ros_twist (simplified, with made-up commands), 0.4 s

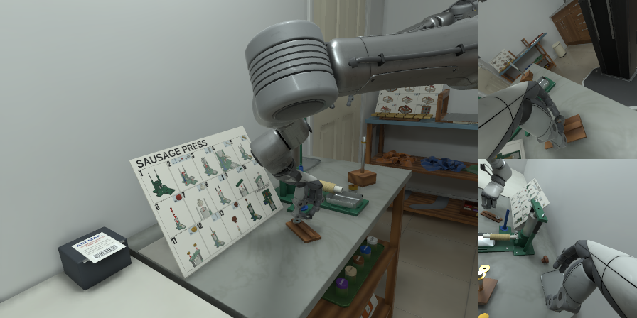R 595 -298 1023, -1 0 -100, 71 70 0, 53, tips 13 16 134, 26 85 135, 7 86 136, -11 44 71. L 463 227 800, 1 0 -100, 30 95 0, 6, tips 17 -34 122, 19 -66 123, 7 -47 72, -11 -45 64. Base. Camera 108 899 1202, 63 -72 -30, -77 -64 -7

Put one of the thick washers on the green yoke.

right_twist: {linear: {x: 0.000, y: 0.000, z: 0.000}, angular: {x: 0.00, y: 0.00, z: 0.00}}
right_gripper: {position: 0.053}
right_thumb: {thumb_x: 0.000, thumb_y: 0.000, thumb_z: 0.000}
right_index: {index_x: 0.000, index_y: 0.000, index_z: 0.000}
right_middle: {middle_x: 0.000, middle_y: 0.000, middle_z: 0.000}
right_ring: {ring_x: 0.000, ring_y: 0.000, ring_z: 0.000}
left_twist: {linear: {x: 0.083, y: -0.078, z: 0.175}, angular: {x: 0.00, y: 0.00, z: 0.00}}
left_gripper: {position: 0.000}
left_thumb: {thumb_x: 0.000, thumb_y: -0.003, thumb_z: -0.001}
left_index: {index_x: 0.000, index_y: 0.003, index_z: 0.000}
left_middle: {middle_x: 0.000, middle_y: 0.000, middle_z: -0.006}
left_ring: {ring_x: 0.000, ring_y: -0.002, ring_z: -0.006}
cmd_vel: {linear: {x: 0.000, y: 0.000}, angular: {z: 0.000}}
